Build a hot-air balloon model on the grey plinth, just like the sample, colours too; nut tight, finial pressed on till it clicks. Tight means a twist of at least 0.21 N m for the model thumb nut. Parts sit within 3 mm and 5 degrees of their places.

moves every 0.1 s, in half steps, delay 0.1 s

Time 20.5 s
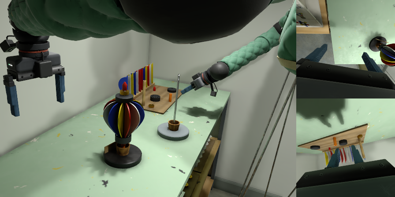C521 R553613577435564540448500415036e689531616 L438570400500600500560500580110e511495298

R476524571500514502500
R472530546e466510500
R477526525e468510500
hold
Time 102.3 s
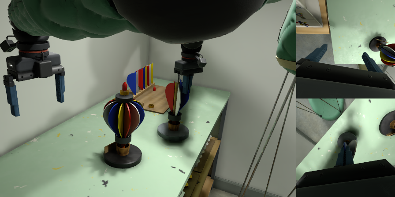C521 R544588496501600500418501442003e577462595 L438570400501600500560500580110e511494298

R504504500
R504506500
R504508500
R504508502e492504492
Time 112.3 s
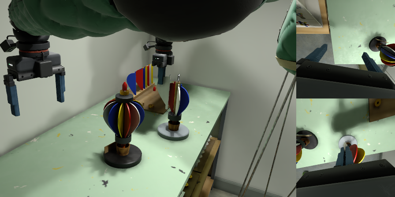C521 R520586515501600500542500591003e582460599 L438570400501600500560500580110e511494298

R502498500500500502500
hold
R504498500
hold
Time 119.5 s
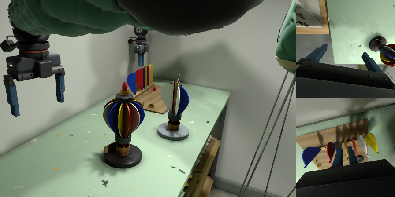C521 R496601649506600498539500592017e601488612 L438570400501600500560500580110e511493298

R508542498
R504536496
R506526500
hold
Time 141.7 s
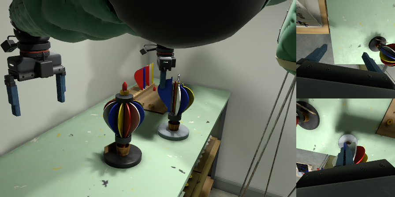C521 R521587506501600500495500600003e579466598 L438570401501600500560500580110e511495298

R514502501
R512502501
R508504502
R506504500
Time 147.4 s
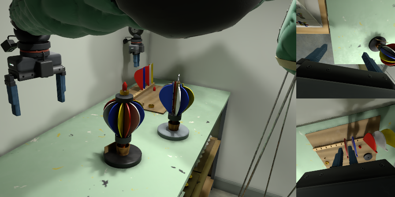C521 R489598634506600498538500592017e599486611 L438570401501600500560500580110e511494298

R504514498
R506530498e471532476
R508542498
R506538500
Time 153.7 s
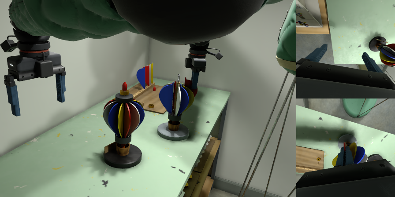C521 R553587508500600500506500400003e592464607 L438570401501600500560500580110e511494298

R494500500
R494500498
R494502498
R496504500
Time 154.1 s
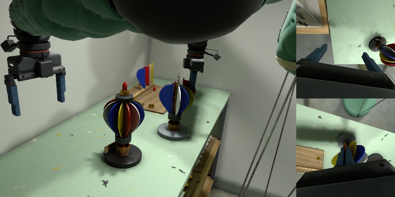C521 R551587508500600500506500400003e591464607 L438570401500600500560500580110e511494298

R498506502
R502506502
R504504500
R504502500
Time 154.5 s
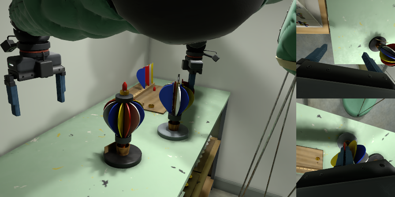C521 R551589508500600500506500400003e590466607 L438570401501600500560500580110e511494298

R502504500
R502508500
R504510500
R504510500
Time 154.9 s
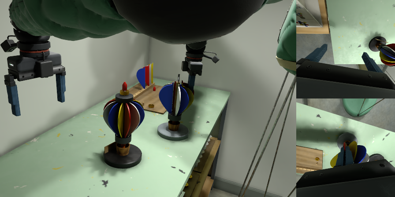C521 R550591508500600500506500400003e590467606 L438570401500600500560500580110e511494298

R504508500
R504508500
hold
hold
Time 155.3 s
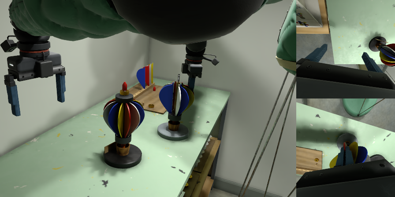C521 R551593508500600500506500400003e590469606 L438570401500600500560500580110e511494298

hold
R502498500500500500515
R502498500500500500509
hold
hold
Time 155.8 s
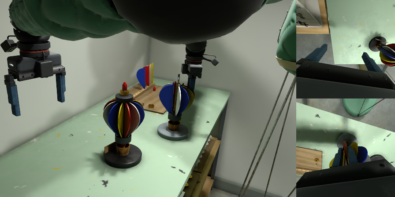C521 R550593508500600500506500400018e590469606 L438570401500600500560500580110e511494298

R504498502
hold
R504488500
R504470500
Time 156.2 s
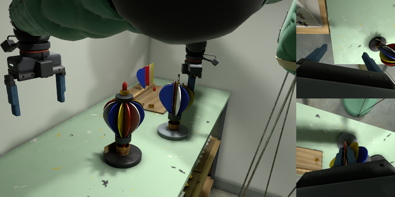C521 R550592508500600500506500400012e590468606 L438570401500600500560500580110e511494298

R504452500
R504442502
R501446516500512500500
R498456538500530500500
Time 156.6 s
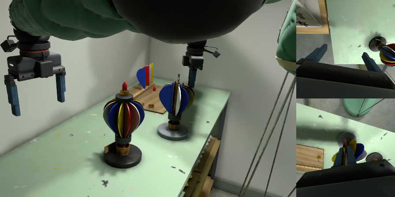C521 R550582509500600500503500400012e593461608 L438570401501600500560500580110e511494298

R494466572500554502500e564482541
R488470607500578502500e589488551
R485476627500592502500e597492551
R481482633500598502500
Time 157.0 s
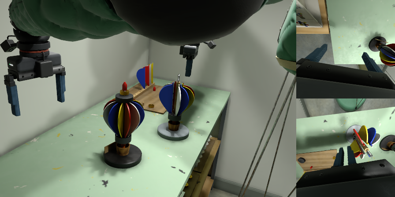C521 R548577525499600500463499407012e605458615 L438570401500600500560500580110e511494298

R475486636502602502505
R471496632502602500500
R467502632504604500500e551516519
R465508628504602500497e531514510
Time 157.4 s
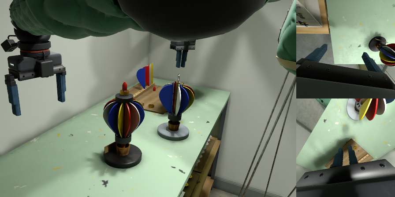C521 R542575553499600501410500456017e625459624 L439570401500600500560500580110e511494298

R463514626502600500500e523516509
R459520628502600500500e510526505
R461524626504594500500e500530502
R463526626504590500500e490532499
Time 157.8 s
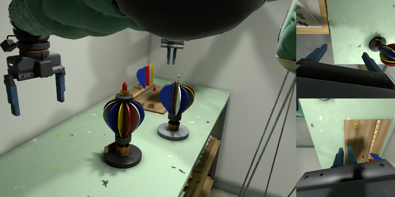C521 R533579579502600503404501527014e633462627 L438570401500600500560500580110e511494298

R463520624502582502500e486528497
R461520626502580500505e480530495
R463520626502574500500e472536494
R463518628502572500497e465534490
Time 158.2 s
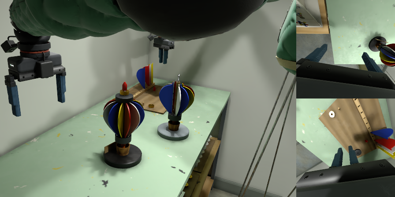C521 R525584606504600502436501577019e633467627 L438570401501600500560500580110e511494298

R465518624502566500500e457532486
R465514624502564500500e451536485
R465516626502562500500e441540479
R467520628502560500500
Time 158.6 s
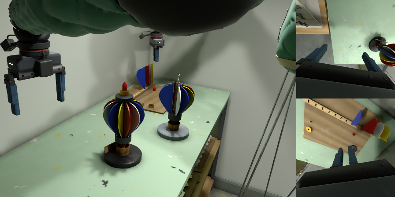C521 R516589635506600500485501599017e626475625 L439571401501600500560500580110e511494298

R463510626502556500500
R467516626502554500500
R466514620502550500500e403564449
R471512602502542500500
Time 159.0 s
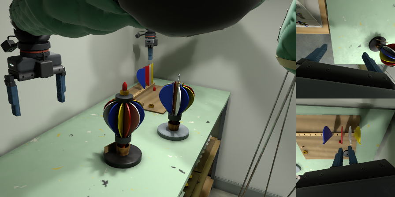C521 R509592659507600498520501598017e617482621 L438570401501600500560500580110e511494298

R480516573502530500500
R494530536502516500500
R503530510
R504516500502500502500
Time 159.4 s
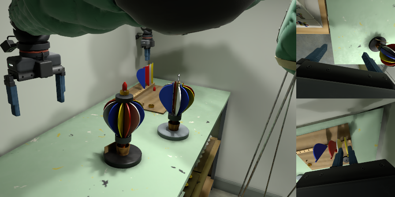C521 R505598672507600497539500592017e604493613 L438570401501600500560500580110e511493298

R504502500
hold
hold
R506514498
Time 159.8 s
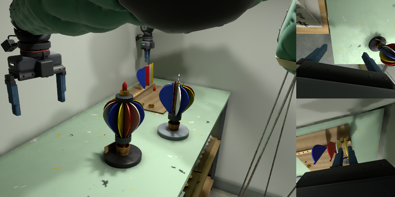C521 R505598672506600497539500592017e603494612 L438570401500600500560500580110e511493298

R508530498
R508542496
R508540496
R508540496
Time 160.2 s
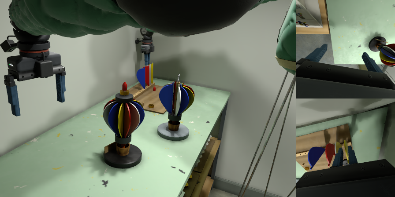C521 R506606671506600497539500592017e601500610 L438570401501600500560500580110e511493298

R508532498
R508518496
hold
hold
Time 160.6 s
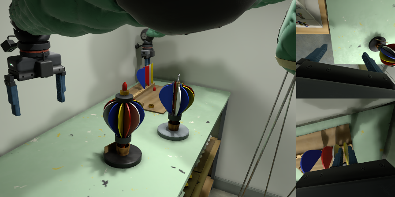C521 R506611671506600497539500592017e600504608 L438570401501600500560500580110e511493298

R506496498500500500483
hold
hold
R504496498
hold
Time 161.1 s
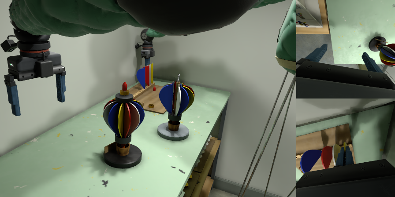C521 R506611671506600497539500592003e600504608 L438570401501600500560500580110e511493298

hold
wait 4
R504482498
R502468498e475496485
R502454500e477484491
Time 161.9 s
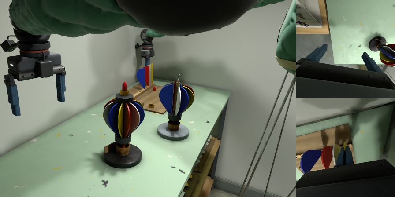C521 R506611671506600497539500592003e600503608 L438570401501600500560500580110e511493298

R502444498500498500500
R510424493500494500500
R517402487500486502500
R529390474500478502500e550424535
